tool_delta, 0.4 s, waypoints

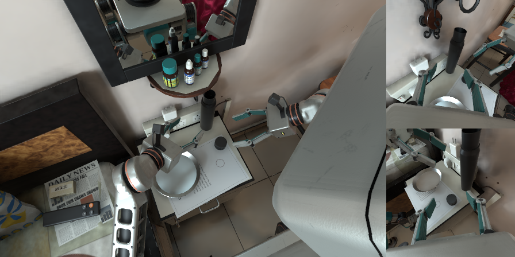R 151 690 324, -75 66 5, 7 1 100, 90. L -20 657 315, 47 50 72, 83 2 -55, 80. Camera 816, 0 90 43, 100 0 0

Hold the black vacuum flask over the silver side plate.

R493491530498499500500 L507508539501505498500
